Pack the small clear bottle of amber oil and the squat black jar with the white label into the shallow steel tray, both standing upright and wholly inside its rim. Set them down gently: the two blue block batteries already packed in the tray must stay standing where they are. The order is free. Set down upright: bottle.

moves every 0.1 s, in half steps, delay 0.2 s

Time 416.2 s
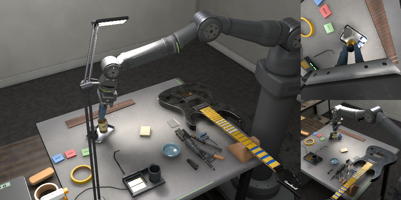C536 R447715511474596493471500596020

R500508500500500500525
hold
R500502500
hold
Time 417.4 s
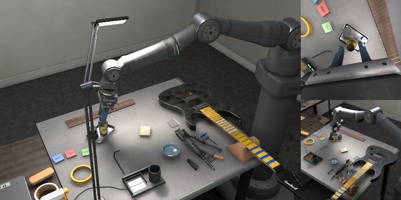C536 R447716511474596492471500596045

R560434519
R566448522
R557462518
R538476511
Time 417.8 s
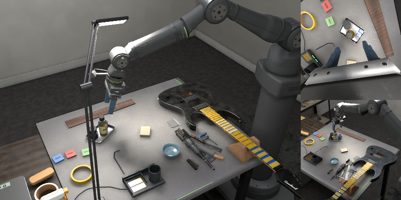C536 R457703514474596492471500596070

R519490504
hold
R500502500
hold
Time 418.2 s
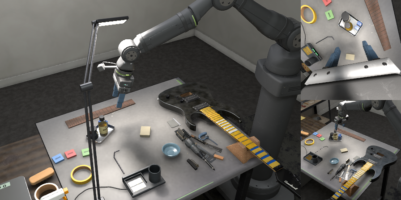C536 R464698516474596492471500596070

hold
hold
hold
hold
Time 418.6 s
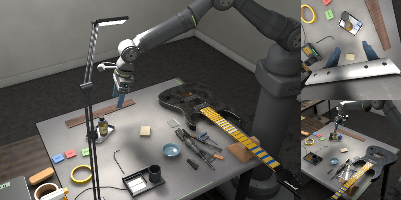C536 R464698516474596493471500596070

hold
hold
hold
hold
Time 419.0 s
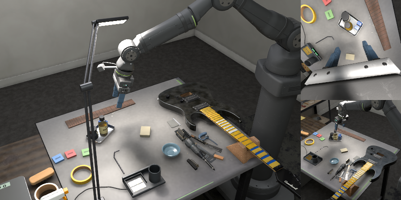C536 R464698516474596493471500596070

done
